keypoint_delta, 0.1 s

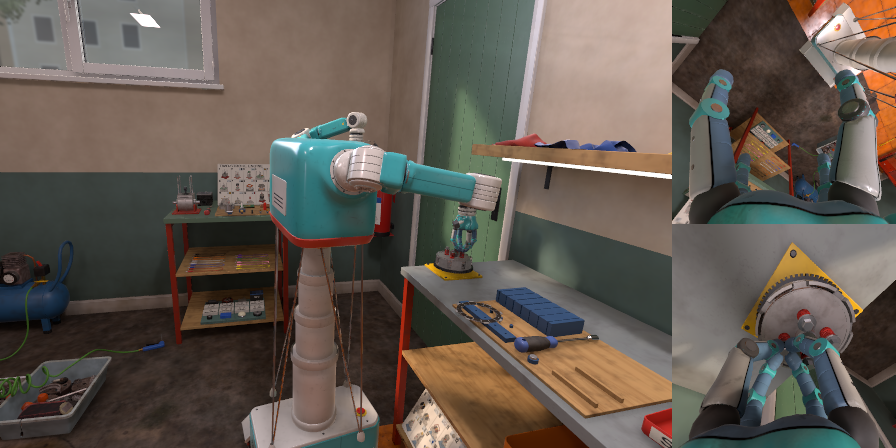R 467 387 1231, 0 100 0, -8 0 100, 6, tips 0 -9 122, 11 0 122, 0 11 122, -10 0 122. L 89 152 1601, 0 100 0, 36 0 -93, 126, tips 0 73 123, 73 0 123, 0 -73 123, -73 0 123. Base. Camera 482, 1 24 97, 100 -3 0

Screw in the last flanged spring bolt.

R500497501501501495498501504t500495501i503500501m500503501r497500501 L500500500 B500500500
